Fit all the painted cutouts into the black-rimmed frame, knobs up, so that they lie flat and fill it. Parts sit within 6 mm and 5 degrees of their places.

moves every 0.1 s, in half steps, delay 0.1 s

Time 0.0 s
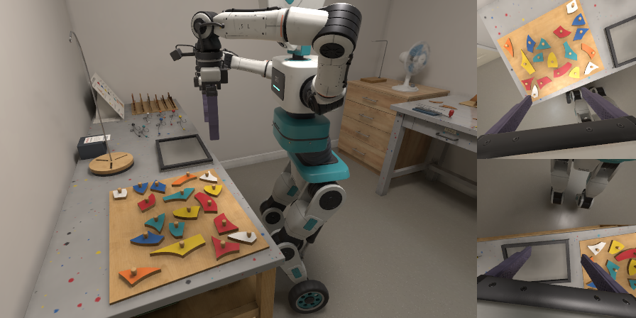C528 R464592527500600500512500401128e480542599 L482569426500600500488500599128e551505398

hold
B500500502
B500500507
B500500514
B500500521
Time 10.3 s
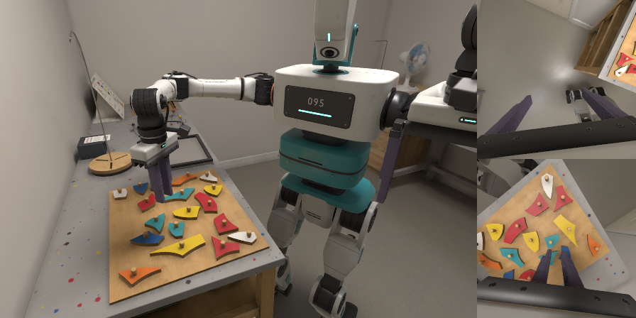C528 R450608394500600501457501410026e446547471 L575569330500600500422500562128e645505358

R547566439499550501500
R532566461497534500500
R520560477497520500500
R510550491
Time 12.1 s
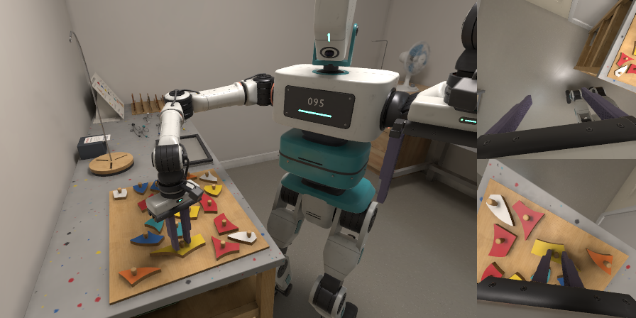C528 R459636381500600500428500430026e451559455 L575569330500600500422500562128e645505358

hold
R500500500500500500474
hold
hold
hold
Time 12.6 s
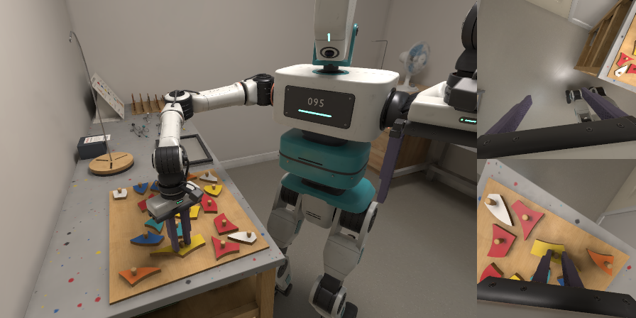C528 R459637381500600500428500430021e451559455 L575569330500600500422500562128e645505358

hold
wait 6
R500486500
R500470500
R498446504500504500500
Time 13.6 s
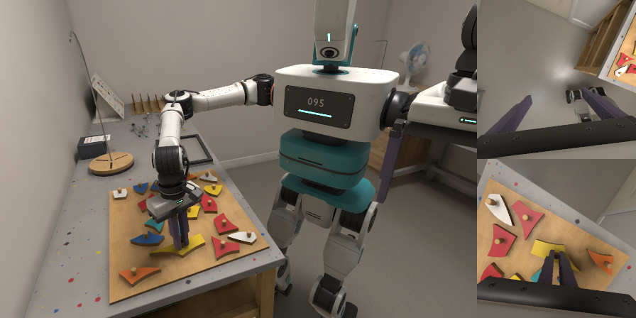C528 R459636381500600500428500430013e451559456 L575569330500600500422500562128e645505358

R498432510500508500500
R494436529501520499500
R490454552501536499500
R484474576500554500500
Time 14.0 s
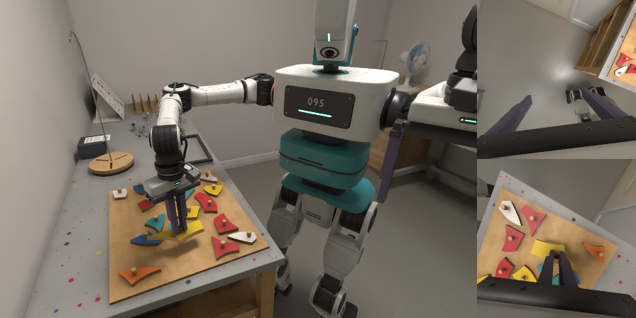C528 R459623385500600500423500436013e449553459 L575569330500600500422500562128e645505358

R480488595500568500500
R478496608501576499500
R478500611501578499500
R478502611501580499500
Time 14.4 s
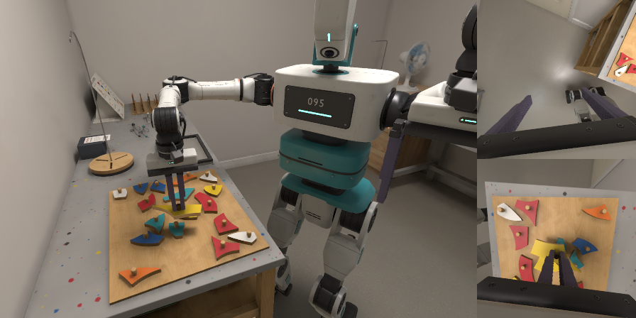C528 R455620404500600499402499479013e445552479 L575569330500600500422500562128e645506358

R477500612501580499500
R477500612501580499500e516500611
R477500612501580499500e526500611
R478502611501578499500e535502605
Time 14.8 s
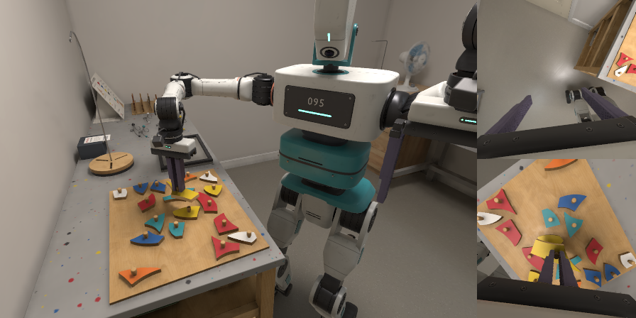C528 R450620428500600499407500538013e446552504 L575569330500600500422500562128e645505358

R478502611501578499500
R478500611503580500500
R478500611503580500500
R478500611501578499500
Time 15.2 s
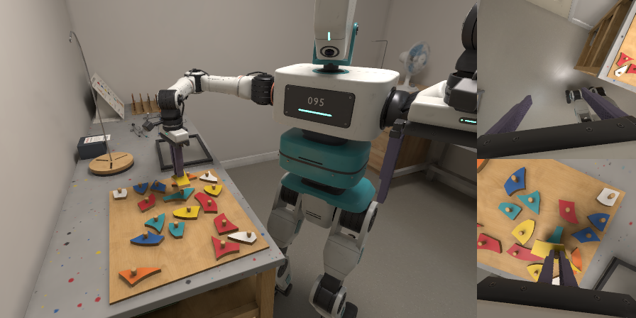C528 R445620452500600499445501584013e456553527 L575569330500600500422500562128e645505358

R478500611501578499500
R477500612503578500500e573508569
R477500612503578500500e572514559
R478500611500578500500
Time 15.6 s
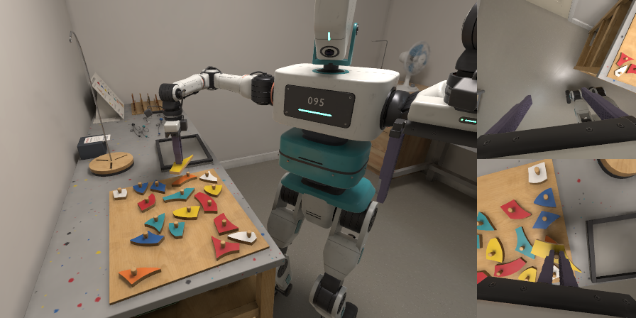C528 R440620476500600500502500600013e471554545 L575569330500600500422500562128e645505358

R478500608500578500500
R478500605503574500500
R479500597503568500500e551504527
R483510580503556500500e537508518
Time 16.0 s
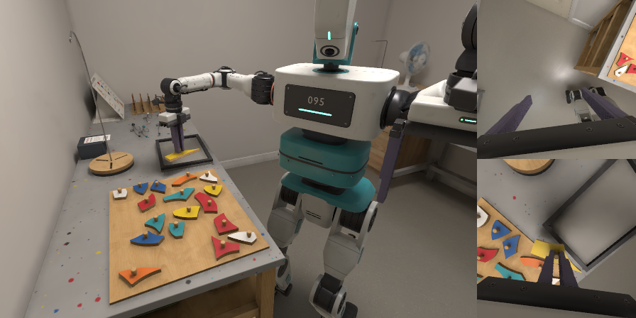C528 R435620500500600499557500582013e486556555 L575569330500600500422500562128e645505358

R488522562501544501500
R494528538501528501500
R496528520500514500500
R498520507
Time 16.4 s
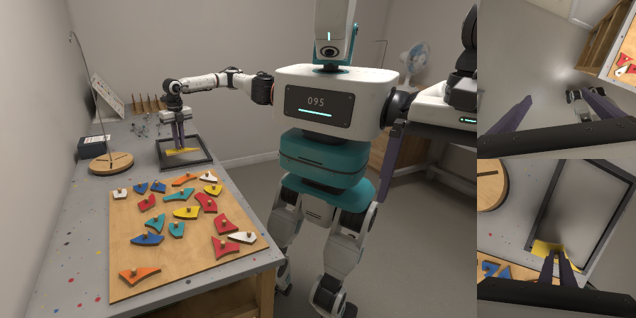C528 R432624514500600500581500558013e493557559 L575569330500600500422500562128e645505358

R499512501
R500506500
hold
hold
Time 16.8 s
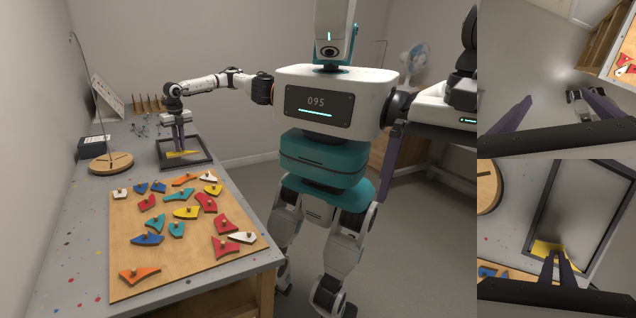C528 R432627515500600500582500557013e493557559 L575569330500600500422500562128e645505358

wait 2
R497500494
R493500490
R492502485
R491504484
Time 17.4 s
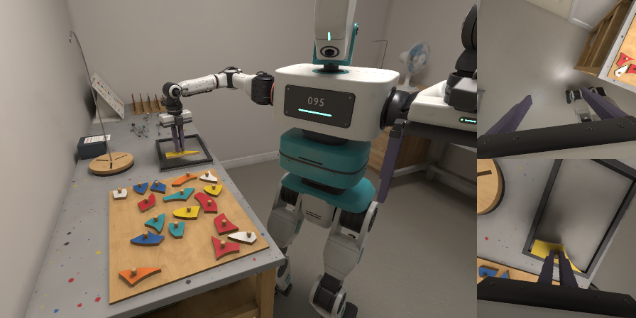C528 R431627514500600500582500557013e492557558 L575569330500600500422500562128e645505358

R492508485
R493512490500502500500
R496518496
R499520499e500506500
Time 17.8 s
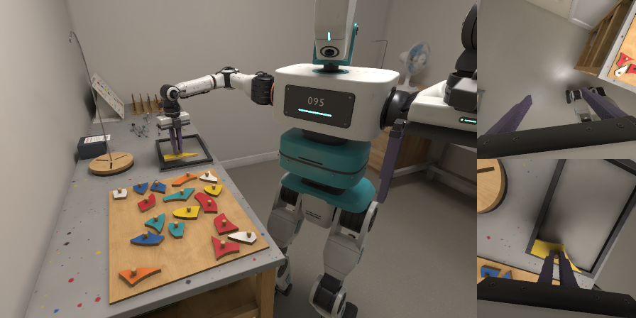C528 R430629511500600500583500556013e489556557 L575569330500600500422500562128e645505358

R500520500e499510499
R500520500
R500518500
R499516499
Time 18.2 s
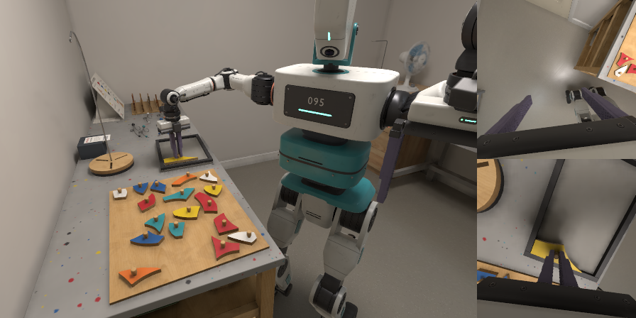C528 R430633511500600500583500556013e488557557 L575569330500600500422500562128e645505358

R497510494
R497506494
R499502496
R499500496
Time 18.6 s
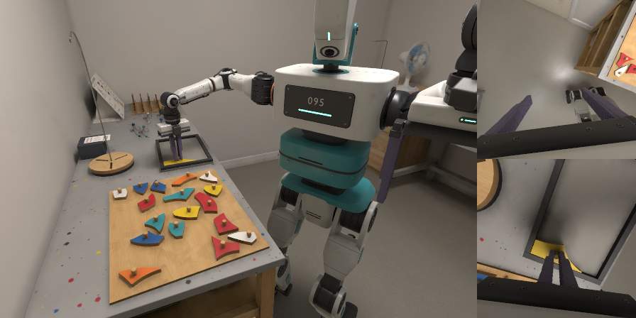C528 R429636510500600500583500556013e487557556 L575569330500600500422500562128e645505358

hold
hold
R499500499500500500514
hold
hold
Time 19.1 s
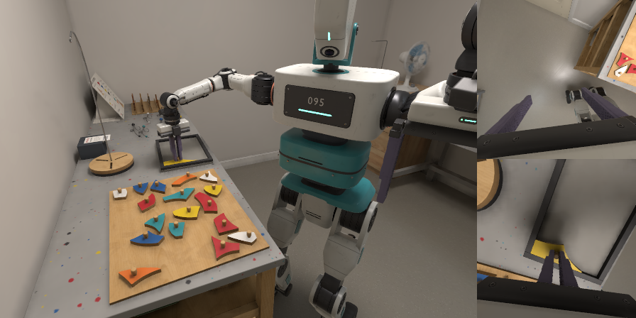C528 R429636510500600500583500556013e487557556 L575569330500600500422500562128e645505358

hold
hold
hold
R501488501
R501470499
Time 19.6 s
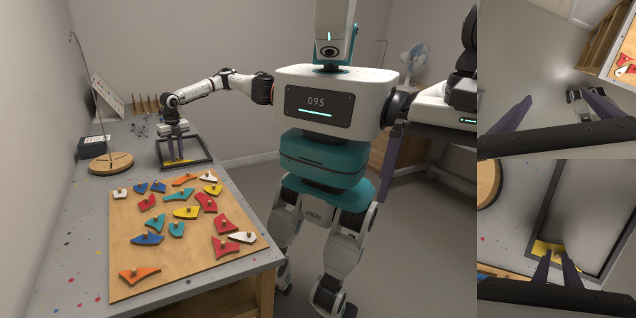C528 R429636509500600500583500556027e487557556 L575569330500600500422500562128e645505358

R502450493500496500500
R501440483500490500500
R504448456500480500500e479502489
R504464427500466500500e457502476
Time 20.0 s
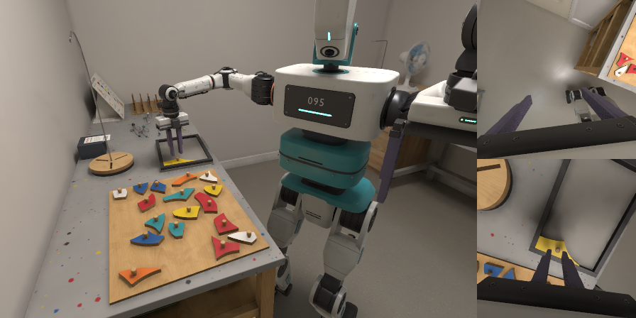C528 R429626508500600500581500559027e487556556 L575569330500600500422500562128e645505358

R510482397500450500500e441498464
R521494377501440499500e426496450
R533498369500436500500
R544502369499436499500
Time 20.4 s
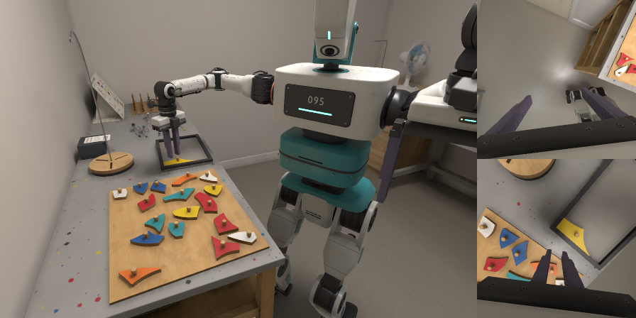C528 R432621487500600500556500583027e475556548 L575569330500600500422500562128e645505358

R554500374499434499500
R562500377499434499500
R573500384497434500500
R583500391497436500500
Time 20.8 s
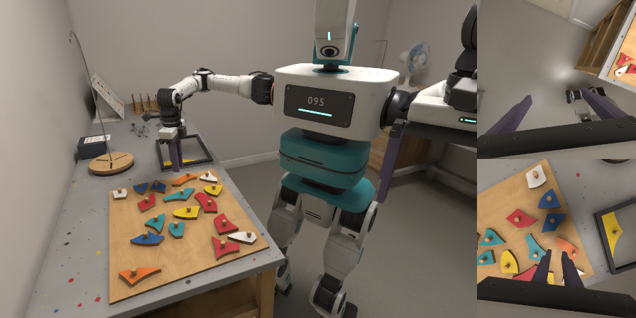C528 R443621459500600501509499600027e459554532 L575569330500600500422500562128e645505358

R591500400499438499500
R591500410499440499500e460492399
R582500430499448499500e473488409
R567502446497458500500
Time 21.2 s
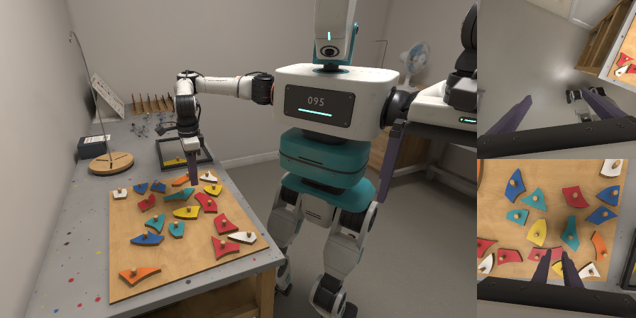C528 R462621437500600501463499593027e448552511 L575569330500600500422500562128e645505358

R546514464497472500500
R528528480499484499500
R513534491
R503530497500498500500
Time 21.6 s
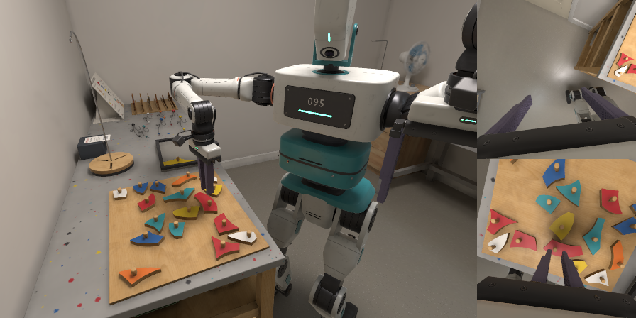C528 R473625429500600500442500581027e445552498 L575569330500600500422500562128e645505358

R500522500
R500514500
hold
hold
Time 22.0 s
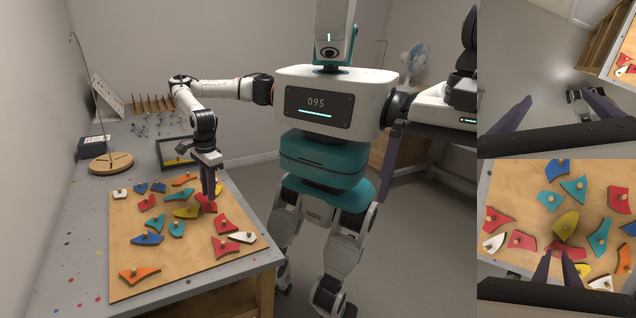C528 R474630428500600500441500581027e445554497 L575569330500600500422500562128e645505358

hold
R499512501
R499524501
R499530501
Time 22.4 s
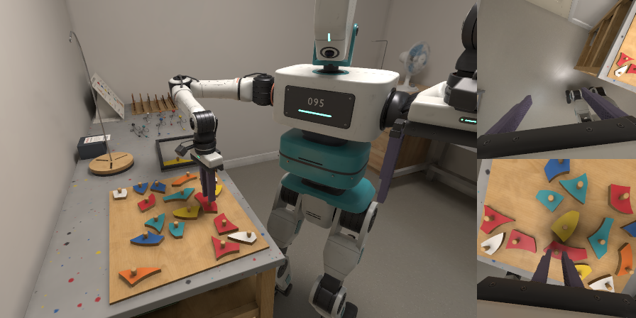C528 R474631429500600500441500581027e445554497 L575569330500600500422500562128e645505358

R500530500
R500522500
R500512500
hold
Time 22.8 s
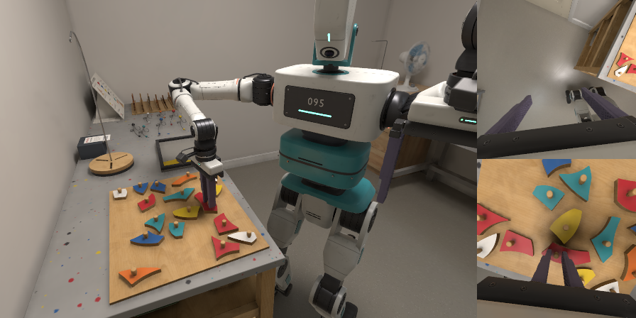C528 R474637429500600501441500581027e445557497 L575569330500600500422500562128e645505358

hold
R500500500499500499474
hold
R500500500500500500500
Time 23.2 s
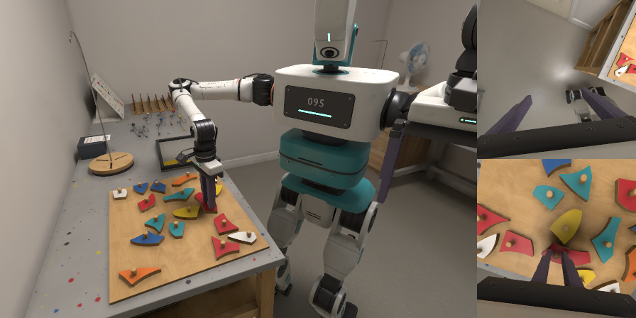C528 R474637429500600500441500581027e445557497 L575569330500600500422500562128e645505358

hold
hold
hold
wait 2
R500488500
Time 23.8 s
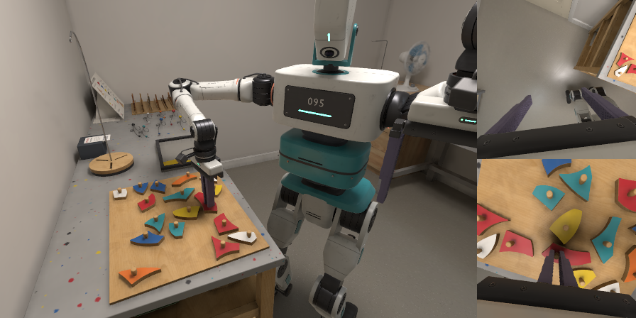C528 R474637429500600500441500581013e445557497 L575569330500600500422500562128e645505358

R500472500
R499450501500502500500
R494436505500506500500
R478438517500516500500
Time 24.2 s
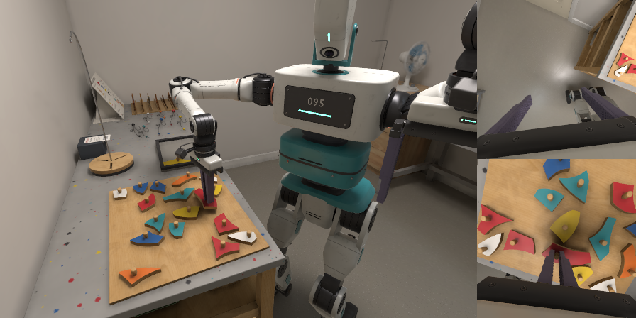C528 R473631429500600500442500581013e445555498 L575569330500600500422500562128e645505358

R461450532501530499500
R440470550501548499500
R424486568501562501500
R417496582501570501500
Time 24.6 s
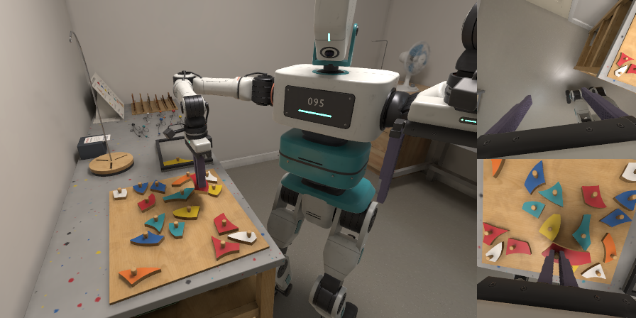C528 R465620435501600500461501592013e448552509 L575569330500600500422500562128e645505358

R420500590501574501500
R426500598500574500500
R435500604500574500500
R444500609503576500500
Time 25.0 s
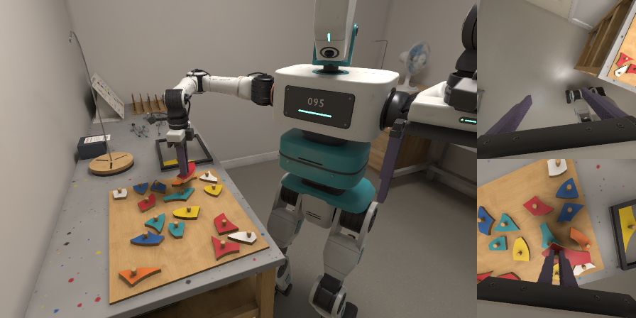C528 R448620455501600499515501599013e457554530 L575569330500600500422500562128e645506358

R453500612503576500500
R465500617501574501500e571512568 Le501500499
R475500619501574501500e576518561
R485500621503574500500
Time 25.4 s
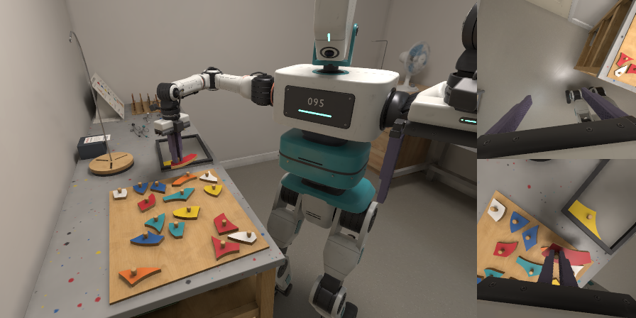C528 R438620479500600499566500575013e472555546 L575569330500600500422500562128e645506358

R493502621501574499500
R503502615501570499500
R508502602503562500500e572510532
R511512581503548500500
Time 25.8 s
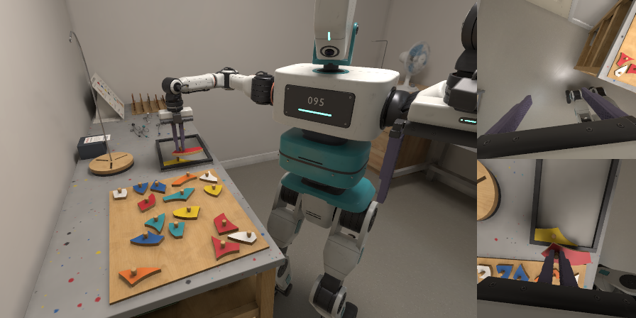C528 R436620505500600499596500528013e490557557 L575569330500600500422500562128e645505358

R511524560500536500500
R506528537500524500500
R502526517501512499500
R501520504
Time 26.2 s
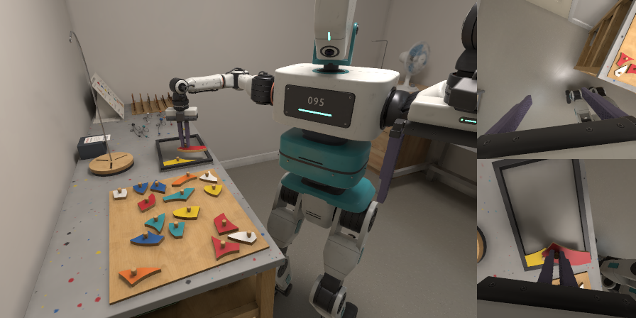C528 R438624519500600499600500499013e500559561 L575569330500600500422500562128e645505358

R500512500
hold
hold
R500500500
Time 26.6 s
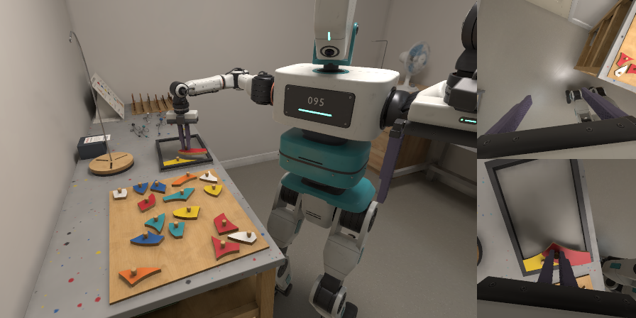C528 R438627519501600500600499498013e500558561 L575569330500600500422500562128e645505358

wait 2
R501508501
R501514504
R501520504
R501522501500500503500e506512500
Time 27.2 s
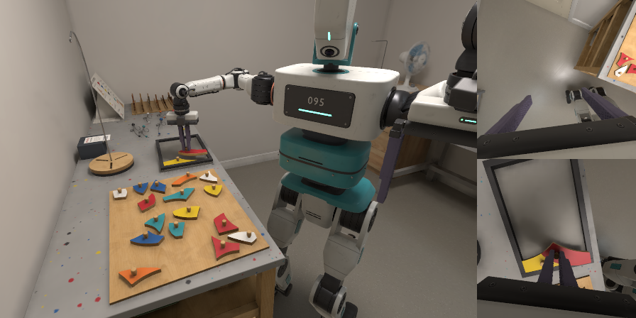C528 R438629520501600500600499498013e501558561 L575569330500600500422500562128e645505358

R500522500
R499522499
R500518500
R503514497
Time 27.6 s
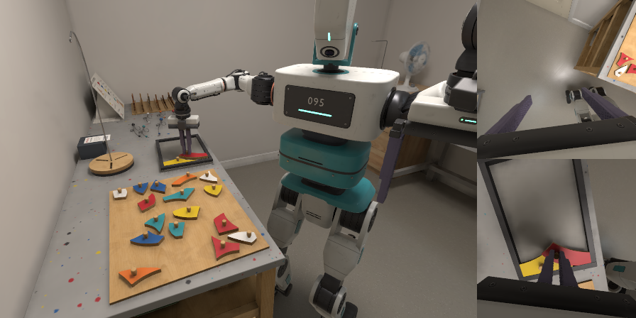C528 R438634520499600500600501498013e501560561 L575569330500600500422500562128e645505358

R506510495
R507506493
R506502495
R504502496
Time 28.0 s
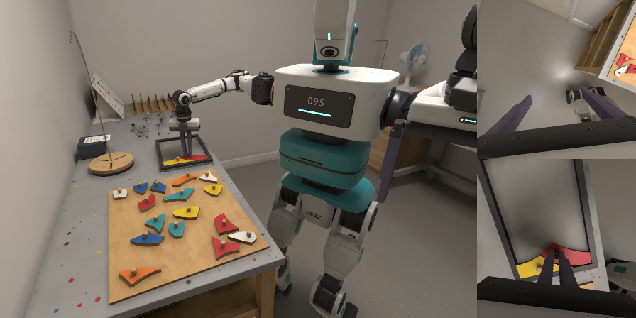C528 R439636519499600500600501498013e501560561 L575569330500600500422500562128e645505358

R503502497
hold
hold
R504502499500500497514
hold
